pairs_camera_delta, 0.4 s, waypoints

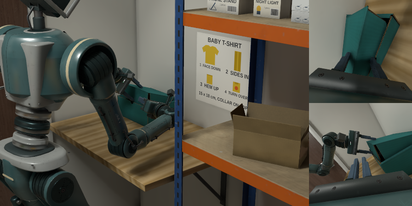R -50 -12 1973, -56 -33 76, 75 17 63, 10. L -86 -49 2122, 58 51 64, -54 83 -17, 60. Base. Camera 754, -1 -95 -31

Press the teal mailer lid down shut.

R: position x=+0 y=+0 z=+0 rotation rx=-0.5 ry=-0.3 rz=-0.1 | L: position x=-1 y=+2 z=+0 rotation rx=-2.8 ry=-1.0 rz=+3.2 grip=-1 | base forward=+0 left=+0 turn_left=+0.0
